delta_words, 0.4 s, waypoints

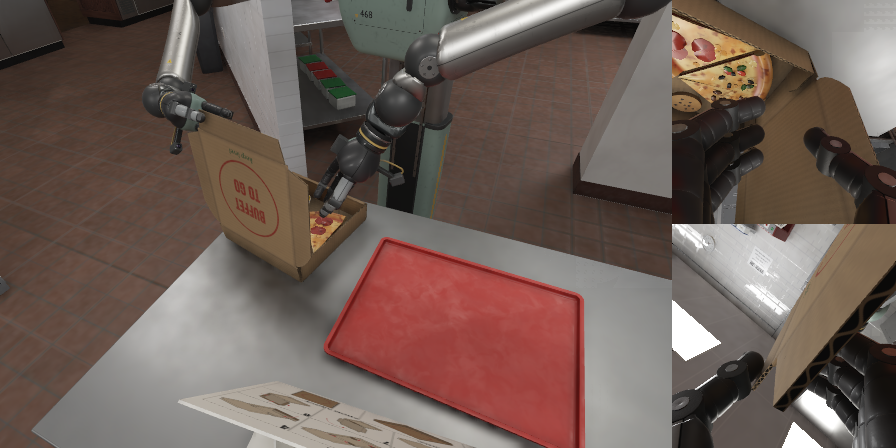R -248 333 669, 70 -13 -71, 62 60 51, 29, tips 0 -25 145, 23 23 146, 0 22 146, -23 22 147. L -28 470 583, -54 84 -7, -11 -15 -98, 30, tips 0 24 145, 23 -23 147, 0 -23 147, -23 -23 147. Base. Camera 1526, -2 67 74, 100 3 0

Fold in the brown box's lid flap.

R left 40 down 15 near 60 tipnear 10 tipleft 7 close 1t500500499i500499500m500500500r500500500 L right 10 up 30 near 110 tipnear 8 cw 14 tipright 1 open 1t500500500i500500500m500500500r500500500 B500499500
